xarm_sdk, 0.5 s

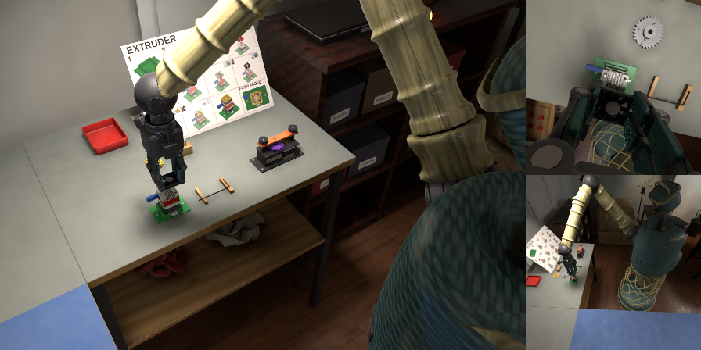R 699 -280 128, 1 0 -100, -68 -73 0, 39. Base. Camera 293 447 895, 17 -71 -68, -97 -26 2
arm.set_servo_cartesian([698.8, -279.5, 128.3, -179.8, -0.6, -43.2])
arm.set_gripper_position(296)
base.move(0.0, 0.0, 0.0)

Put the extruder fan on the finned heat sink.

arm.set_servo_cartesian([701.2, -276.1, 122.3, -180.2, 0.5, -41.2])
arm.set_gripper_position(223)
base.move(0.3, 0.0, 0.0)
